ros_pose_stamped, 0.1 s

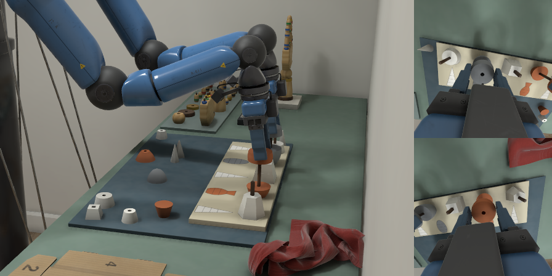R 624 -107 894, 17 0 -99, 0 -100 0, 57. L 623 99 888, 17 0 -99, 0 -100 0, 53. Base. Camera 789 -1463 1382, -20 93 -32, 98 22 1
right_pose: {position: {x: 0.6237, y: -0.1073, z: 0.8941}, orientation: {x: -0.996, y: 0.000, z: -0.085, w: 0.002}}
right_gripper: {position: 0.0571}
left_pose: {position: {x: 0.6227, y: 0.0991, z: 0.8878}, orientation: {x: -0.996, y: 0.000, z: -0.085, w: 0.000}}
left_gripper: {position: 0.0531}
base: {forward: 0.0000, left: 0.0000, turn_left: 0.000}

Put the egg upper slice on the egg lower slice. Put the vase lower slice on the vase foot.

right_pose: {position: {x: 0.6236, y: -0.1083, z: 0.8897}, orientation: {x: -0.996, y: -0.001, z: -0.085, w: 0.002}}
right_gripper: {position: 0.0513}
left_pose: {position: {x: 0.6229, y: 0.0991, z: 0.8844}, orientation: {x: -0.996, y: 0.000, z: -0.086, w: 0.001}}
left_gripper: {position: 0.0472}
base: {forward: -0.0001, left: 0.0000, turn_left: 0.000}
